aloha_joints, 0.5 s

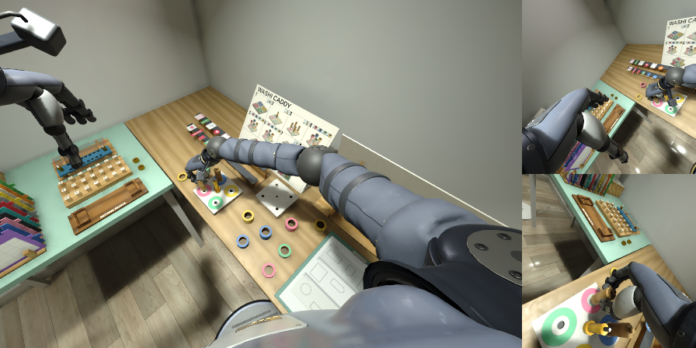R joints 62 8 -82 51 74 -39 -14, 640 35 90, 1 0 -100, 60 80 0, 16, tips 16 32 124, 24 63 125, 7 64 125, -10 43 56, -22 42 51. L joints 103 51 -72 123 77 -97 69, 474 173 496, 0 0 -100, -100 0 0, 96, tips 15 12 123, 21 -106 124, 4 -106 125, -13 -107 122, -28 -104 102. Torso joints 847. Base. Head -20 52. Camera 121 -25 731, 58 -21 -79, -34 -94 0
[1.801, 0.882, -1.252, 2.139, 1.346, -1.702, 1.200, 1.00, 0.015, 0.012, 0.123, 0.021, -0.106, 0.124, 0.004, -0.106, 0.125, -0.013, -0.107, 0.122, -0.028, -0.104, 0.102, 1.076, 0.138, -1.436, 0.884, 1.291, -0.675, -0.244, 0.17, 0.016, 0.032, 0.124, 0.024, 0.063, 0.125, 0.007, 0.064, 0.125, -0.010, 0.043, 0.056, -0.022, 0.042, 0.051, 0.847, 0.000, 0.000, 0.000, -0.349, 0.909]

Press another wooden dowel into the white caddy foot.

[1.800, 0.881, -1.253, 2.137, 1.345, -1.701, 1.199, 1.00, 0.015, 0.012, 0.123, 0.021, -0.106, 0.124, 0.004, -0.106, 0.125, -0.013, -0.107, 0.122, -0.028, -0.104, 0.102, 1.060, 0.120, -1.429, 0.844, 1.302, -0.661, -0.278, 0.01, 0.018, 0.058, 0.114, 0.022, 0.050, 0.120, 0.006, 0.050, 0.119, -0.010, 0.042, 0.056, -0.022, 0.042, 0.050, 0.847, 0.000, 0.000, 0.001, -0.347, 0.908]
